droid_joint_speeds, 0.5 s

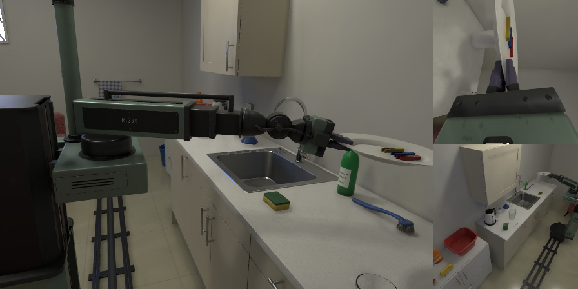R joints 27 47 47 -2 -13 92, 648 -310 1235, 86 -45 -22, 19 -10 98, 6. Torso joints 806. Base. Camera 67 -885 1441, 34 90 -28, 94 -34 3

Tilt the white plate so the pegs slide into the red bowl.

[0.00, 0.001, 0.001, 0.01, -0.02, -0.01, 1.00, 0.092, 0.000, 0.000, 0.000]
